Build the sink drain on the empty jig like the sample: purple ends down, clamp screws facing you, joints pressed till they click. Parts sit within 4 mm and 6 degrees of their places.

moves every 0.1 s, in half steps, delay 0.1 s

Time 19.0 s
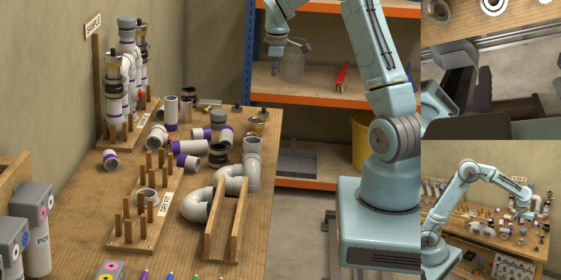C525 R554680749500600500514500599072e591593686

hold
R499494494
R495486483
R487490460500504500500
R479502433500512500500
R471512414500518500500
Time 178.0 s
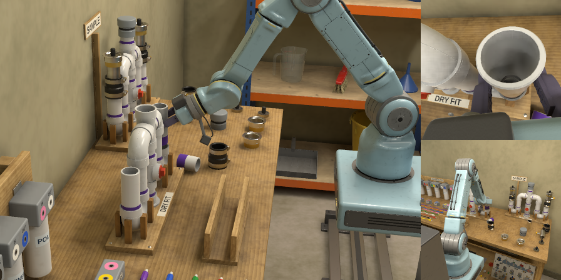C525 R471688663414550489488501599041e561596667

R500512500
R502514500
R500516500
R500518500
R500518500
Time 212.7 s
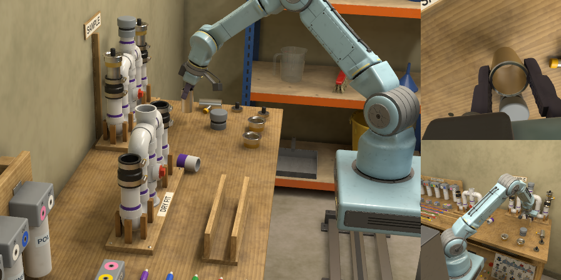C525 R488700760468594511533500594037e570608727

R565460428500496500500
R572472423
R572474419500496498500
R561474413
R549472405500496500500
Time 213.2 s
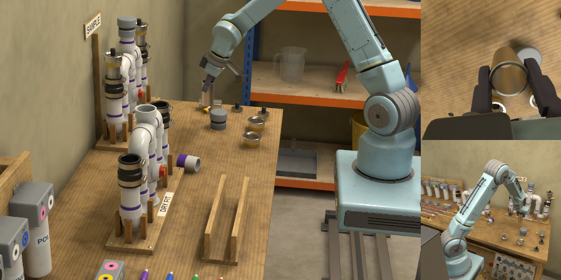C525 R506690739468594511530500595037e584590712

R536472399500496500500
R525470396500496500500
R515468394498496498500
R509468395498496498500
R503468394500496500500
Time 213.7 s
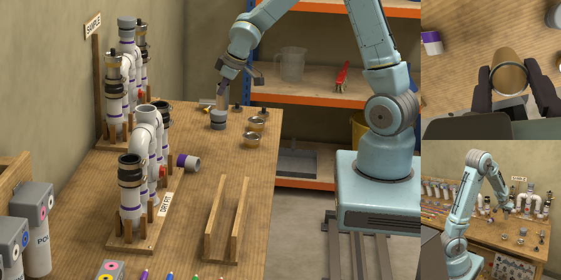C525 R513682712467594509527500596037e592581694

R498468393500496500500
R492466394500496500500
R488466394500496500500
R487468397500496500500
R483468397500496500500
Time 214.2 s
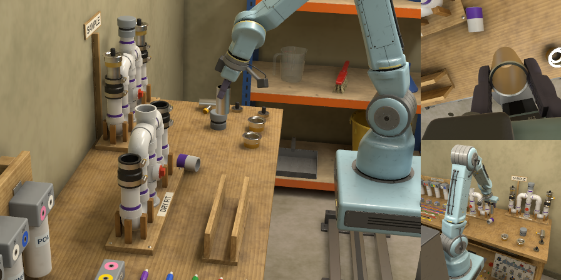C525 R512673682467594508524500597037e595578681

R479466396500496500500
R477468396500496500500e483506483
R473470399498496500500
R467468402498496500500
R462468403500496500500
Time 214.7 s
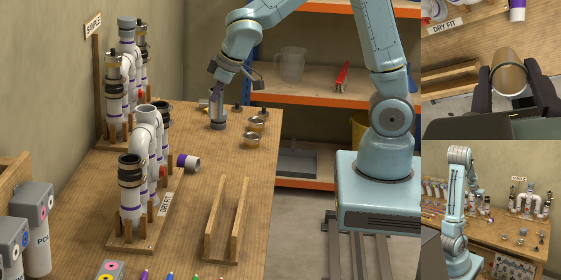C525 R505664654467594507520500598037e590580675

R454470404500496500500
R449474415
R449476427500498500500
R454480445500498502500
R463486462
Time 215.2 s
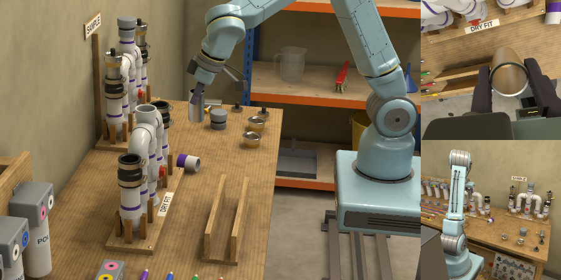C525 R492657631467594506518500598037e576587667

R481492481
hold
hold
B500501500
B500509500
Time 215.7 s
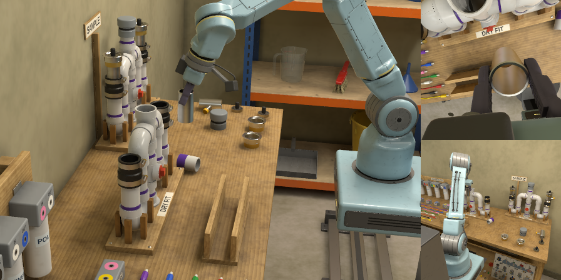C525 R489655628466594506517500598037e574588665

B500524500
B500538500
B500547500
B500547499
B500540499
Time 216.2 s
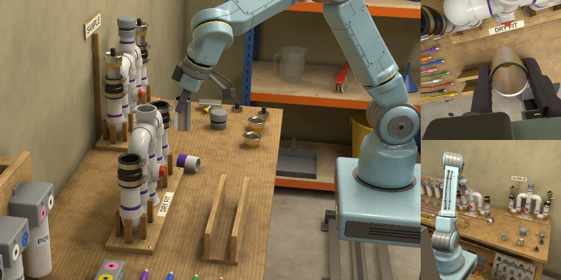C525 R487655611466594506517500598037e571588646

B500528500
B500512500
hold
hold
hold
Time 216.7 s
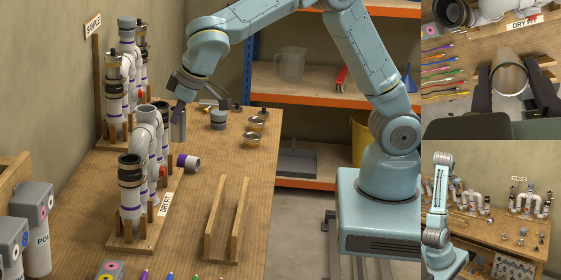C525 R485655602466594506518500598037e570588639

R500500498500498500500
hold
hold
hold
R488496486
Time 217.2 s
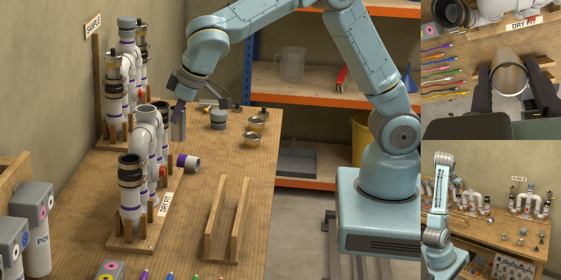C525 R485655601466594506517500599037e570588639

R471492472
R454492465500498500500
R443488463
R433490461500498500500
R428496457
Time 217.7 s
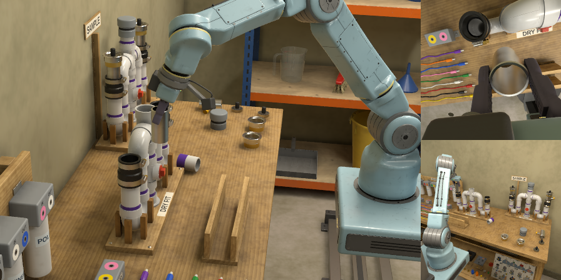C525 R472653592466594505515500599037e558597632

R435506462
R450514470
R469518483
R484520490
R495512497
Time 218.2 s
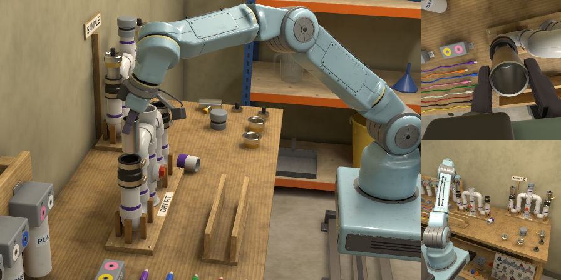C525 R460656585466594505515500599037e547610624

hold
hold
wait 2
R500506500
R500512502
R500514502
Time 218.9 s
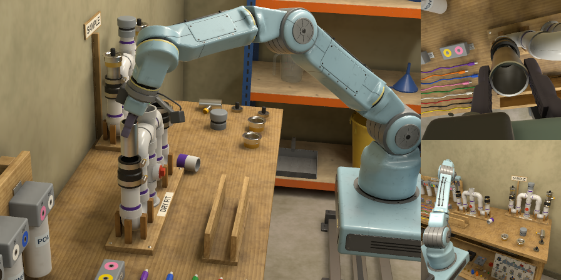C525 R460658585466594505515500599037e547610624

R500512500
R500514500
R500518500
R500518500
R500520500
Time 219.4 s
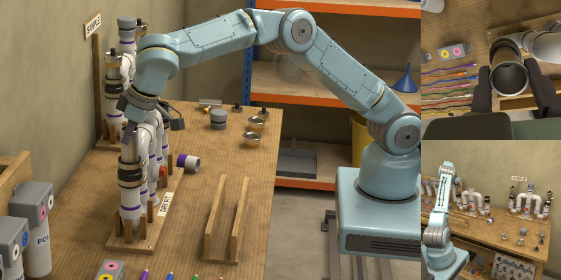C525 R460662585466594505515500599037e547610625

R500522500
R500520500
R500520500498500500500
R498520500
R496526499498500498500
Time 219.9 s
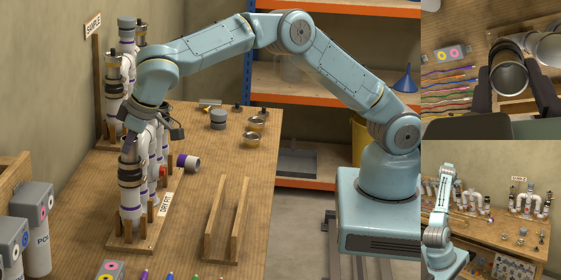C525 R460667585465594505515501599037e546610625

R496534499497500496500
R494540499
R493544497
hold
hold
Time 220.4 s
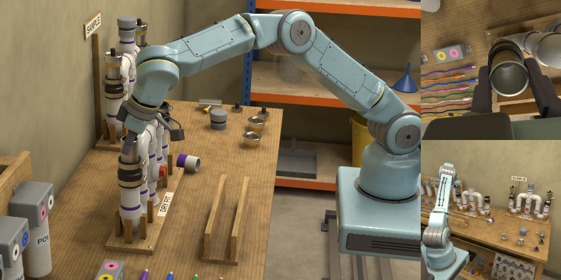C525 R460667585466594505515500599037e546611624

R496528499
R498514500498500498500
R500506500498500500500
R500500500
R500498500500500500500
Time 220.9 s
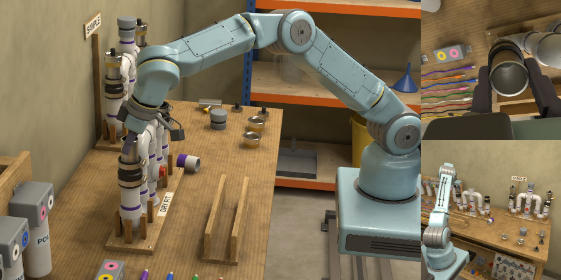C525 R460667585466594505515500599037e547610625

hold
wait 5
R500498500500500500517
hold
hold
R500500502
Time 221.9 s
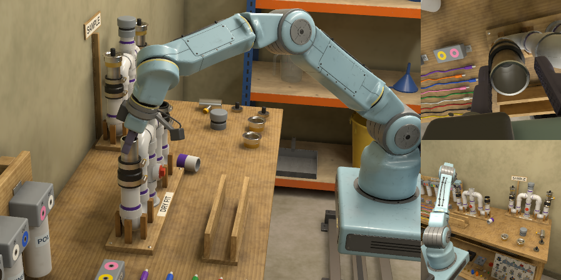C525 R460667585466594505515500599054e546610625

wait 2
R500500500
R500498498
R508480497
R519450495
R535442512502500500500e529464517
R550462542
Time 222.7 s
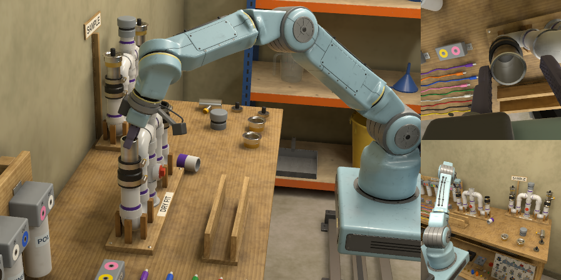C525 R463660585466594505515500599054e550606626

R556490570502500498500
R560508581502498498500
R557520586504498497500
R554524590
R547526589504500499500
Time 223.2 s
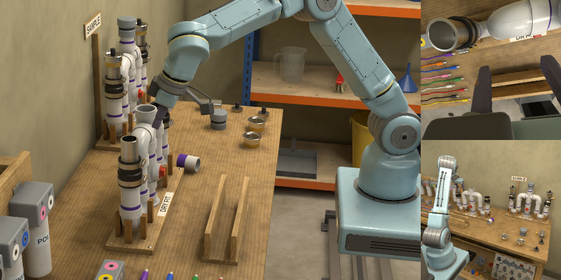C525 R478660605467594507514497599054e566591641

R540528593504500497500
R536528595
R533528600504500497500
R531526598
R528526597504498497500
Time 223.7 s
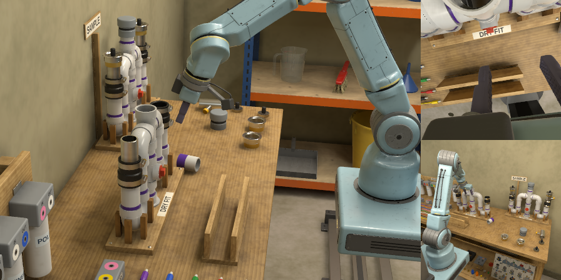C525 R489667631468594510514494599054e576585651

R527528599
R525528599504500497500
R523528600504500497500e511498539
R523528602504500499500e509500541
R521528600504500499500
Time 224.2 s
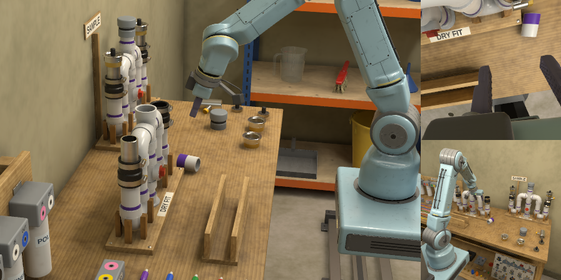C525 R496675658470595512513492599054e580584661

R521528600504500497500
R519530602504500497500
R519530602504500497500
R519528600504500497500
R517526601504500499500
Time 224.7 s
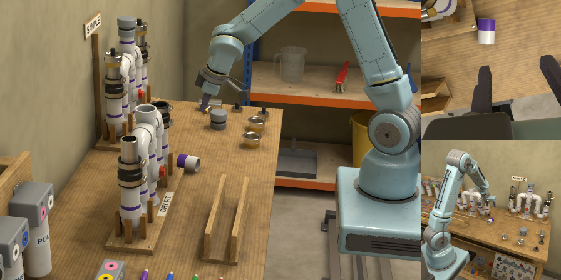C525 R502683686472595515513488598054e580586672

R515528601504500499500
R515528601504500497500
R515528603504500497500
R515528601504500499500
R513528601504500499500e500530563
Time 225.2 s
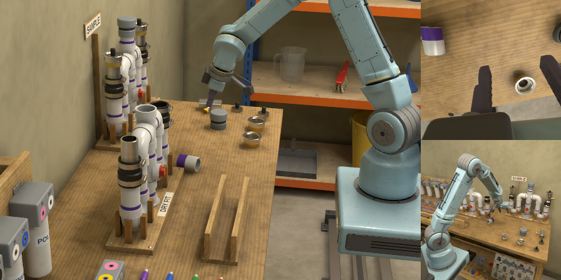C525 R506691714473595518512485598054e579592687

R511528602504500497500
R507528602
R505528601504498499500
R505528603504500499500
R501528603504500497500
